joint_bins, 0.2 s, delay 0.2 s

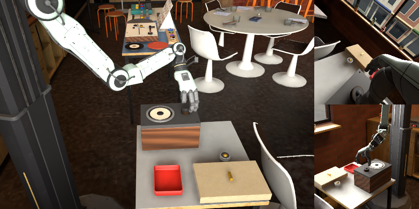R joints -48 27 75 -38 -111 98, 534 317 229, 2 0 -100, 47 -88 1, 80, tips 19 7 149, 31 106 150, 8 106 150, -13 48 80. Torso joints 812. Base. Camera 635 -794 942, -19 82 -54, 98 22 -2

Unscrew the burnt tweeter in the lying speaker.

127 128 128 128 128 128 176 128 128 128 128 128 128 128 128 128 128 128 128 128 128 128 128
